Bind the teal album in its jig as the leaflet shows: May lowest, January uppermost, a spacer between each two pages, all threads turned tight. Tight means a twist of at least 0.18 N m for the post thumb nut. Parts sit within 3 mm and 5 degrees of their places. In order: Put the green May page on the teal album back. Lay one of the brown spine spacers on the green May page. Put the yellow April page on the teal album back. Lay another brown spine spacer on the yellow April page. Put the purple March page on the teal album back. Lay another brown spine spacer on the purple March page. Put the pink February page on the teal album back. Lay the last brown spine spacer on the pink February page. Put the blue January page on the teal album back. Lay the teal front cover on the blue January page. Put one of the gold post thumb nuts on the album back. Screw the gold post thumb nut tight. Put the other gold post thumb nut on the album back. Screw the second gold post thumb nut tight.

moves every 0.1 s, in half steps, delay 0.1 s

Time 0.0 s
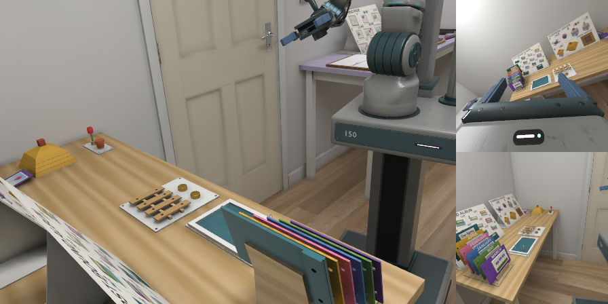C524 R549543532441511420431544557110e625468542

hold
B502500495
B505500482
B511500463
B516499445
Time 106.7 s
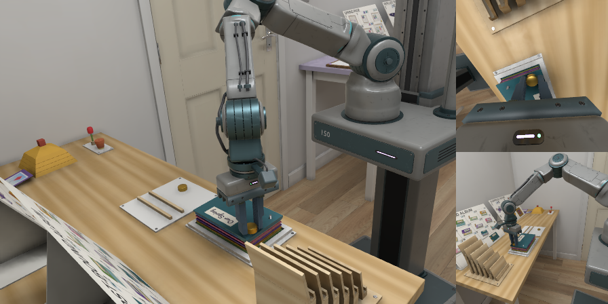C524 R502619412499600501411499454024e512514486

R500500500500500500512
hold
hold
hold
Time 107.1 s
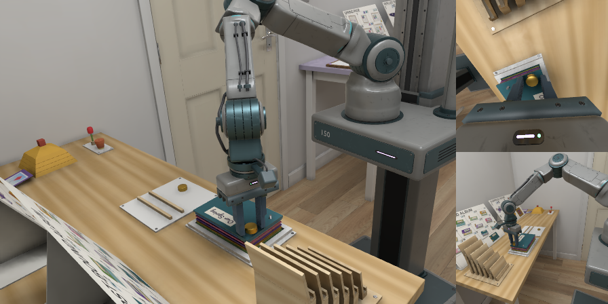C524 R502619412499600501411499454036e512514486

R500500500500476500500
R500500500500434500500
R499500502500402500500
R497500501502388501500
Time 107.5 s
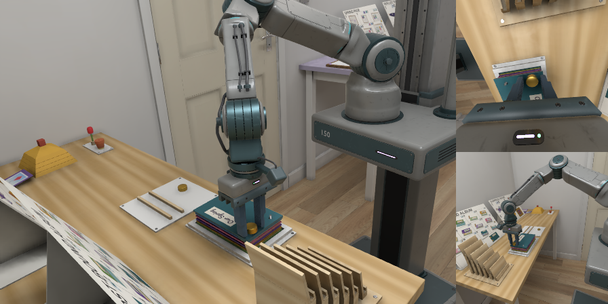C524 R502619412499600500436500423036e510517488

R500500500502386501500
R500500500500388500500
R499500502500388500500
R499500502500388500500
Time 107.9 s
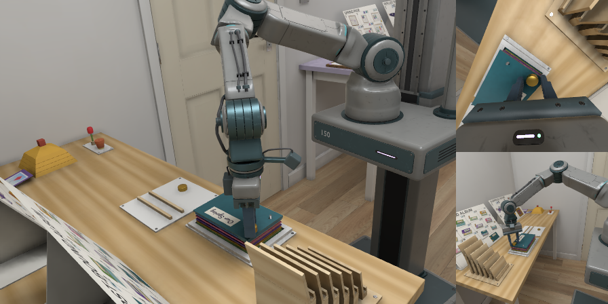C524 R502619412499600500501500400036e508522490

R500500500502386501500
R500500500502386501500
R500500500500388500500
R500502500500388500500
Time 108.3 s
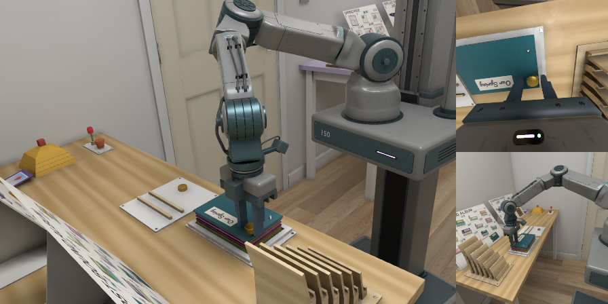C524 R502619412499600501580501440036e505528493

R500500500500388500500
R500500500502388501500
R500500500502386501500e500500500
R502502501500386500500
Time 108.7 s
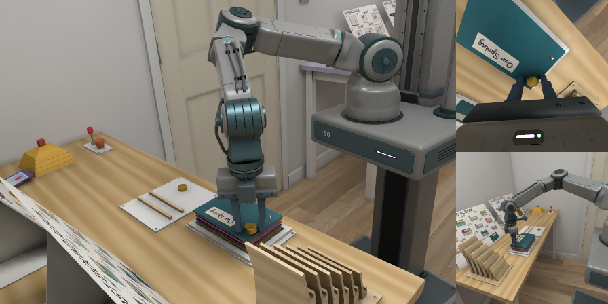C524 R502619412499600501599501516036e503532494

R500500500500388500500
R500500500500388500500e503494499
R498498499500386500500
R502498501499386502500
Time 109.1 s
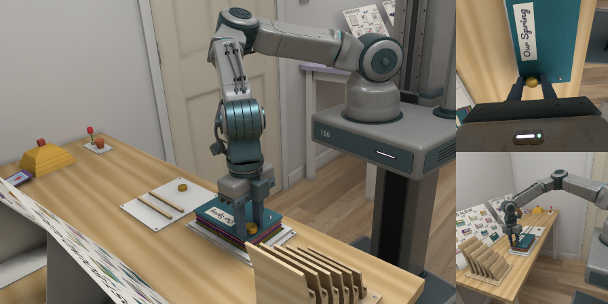C524 R502619412499600501557500582036e504531494

R499502502500388500500e499502502
R500500500500388500500e504488495
R501498498502388501500
R502500501502388501500
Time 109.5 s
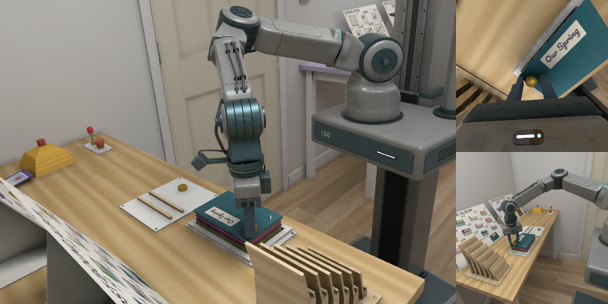C524 R502619412499600501480499598036e504531494

R499502502500386500500e503494499
R500500500500386500500
R501498498500412500500
R500500500500454500500
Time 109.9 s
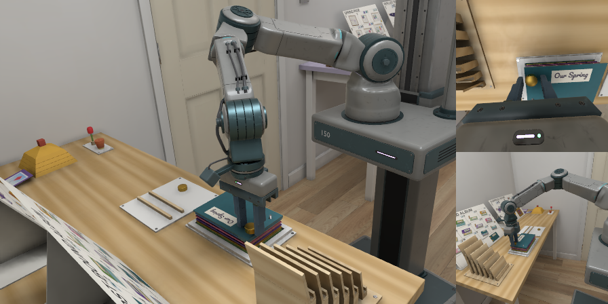C524 R502619412499600501419499558036e503532494

R497500501
hold
hold
R500500500500502500464
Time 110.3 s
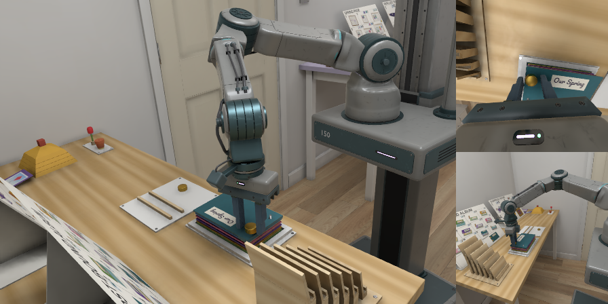C524 R502619412499600501415498553036e503532494

hold
R500500500500500500500
hold
R500500500500524500500
R500500500498566499500
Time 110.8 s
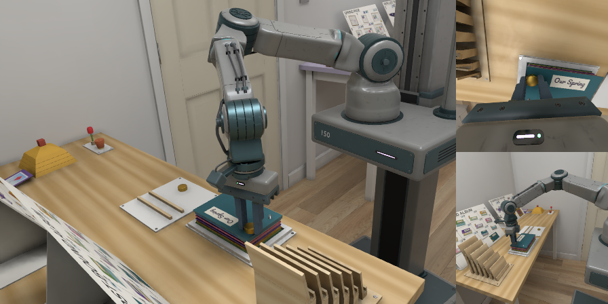C524 R502619412499600501416498555024e503532494

R500500500498600499500
R500500500500612500500
R500500500500612500500
R500500500500612500500
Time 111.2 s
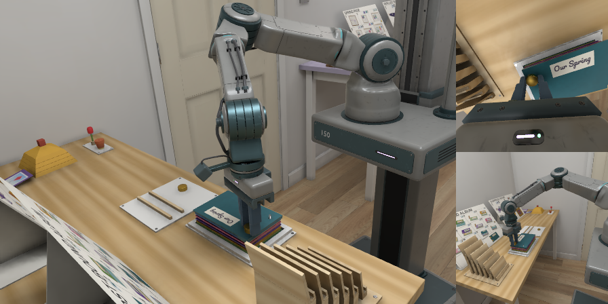C524 R502619412499600501470499595024e505528493

R500500500500614500500
R500500500498614499500
R500500500498612499500
R500500500500612500500e516468484
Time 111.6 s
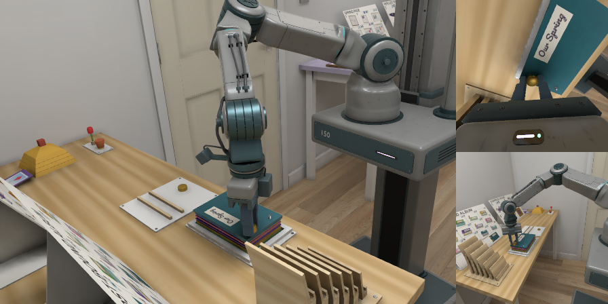C524 R502619412499600501539500592024e507524491

R499500502500612500500
R499500502500614500500e512478489
R499500502500614500500e506492496
R500500500500614500500e501500496
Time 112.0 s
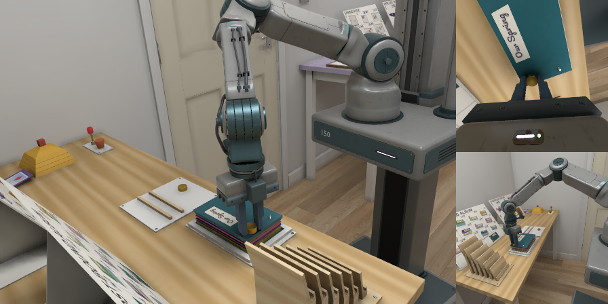C524 R502619412499600501597501526024e510518488

R500500500500612500500e499502502
R500500500498612499500e499500502
R500500500498612499500e499500502
R502500501500614500500e499500502
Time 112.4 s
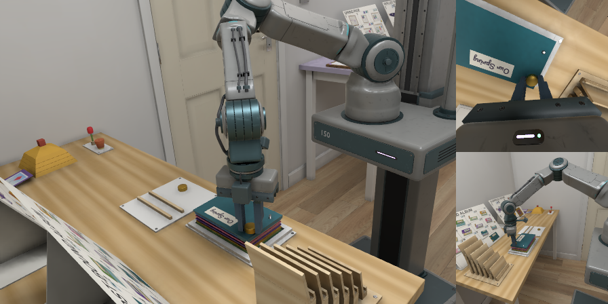C524 R502619412499600501586501448024e510518488

R502500501500614500500e497504501
R502500501498612499500e499502502
R500500500498612499500e499502502
R500500500498614499500
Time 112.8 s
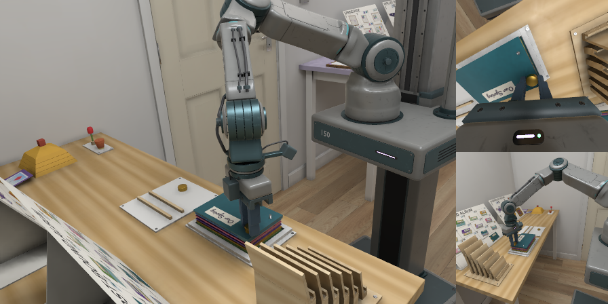C524 R502619412499600501522501403024e510519488

R500500500498614499500e500498500
R500500500498612499500e500500500
R500500500498612499500e494508504
R501500498498614499500
